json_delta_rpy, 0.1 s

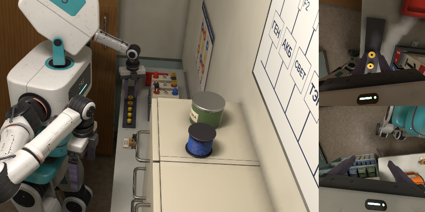R 261 -270 288, 0 0 -100, 0 100 0, 128. L 195 549 35, 0 0 -100, 87 49 0, 39. Base. Camera 626 -1148 1253, -13 80 -59, 97 22 9

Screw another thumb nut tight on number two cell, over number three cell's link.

{"left": {"position": {"x": -0.4, "y": -0.3, "z": -1.7}, "grip": 0.00}}
